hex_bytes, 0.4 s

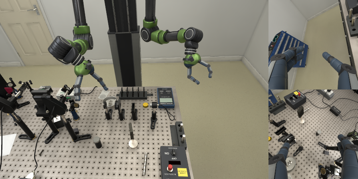R -229 500 563, 24 81 -53, -72 -22 -66, 126, tips 0 -75 146, 12 74 147, -12 74 147. L 330 549 686, 43 59 -68, -80 60 1, 50, tips 0 34 145, 12 -33 146, -12 -33 146. Camera 751, -4 66 75, 100 6 0

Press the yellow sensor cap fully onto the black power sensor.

800801800800800800000800800800800800800800800800911B1E750798999DCB9E080084881C8007E080D8007E080D
